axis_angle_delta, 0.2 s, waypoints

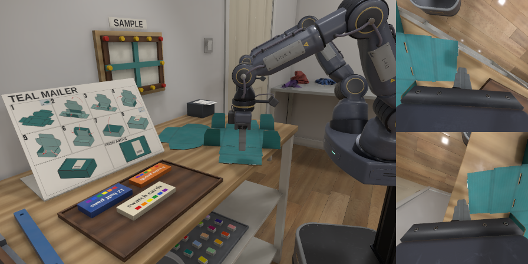R 528 -278 70, 0 0 -100, 0 100 0, 0. L 527 290 71, 0 0 -100, 1 100 0, 0. Base. Camera 520 1066 380, 18 -93 -32, -98 -18 -2

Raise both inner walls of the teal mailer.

right position: 0.2 -0.3 0.0; rotation: -0.71 -0.66 0.25 0.3; gripper: 0.0
left position: 0.3 0.3 0.0; rotation: 0.64 -0.77 -0.08 0.3
base: 0.0 0.0 0.0
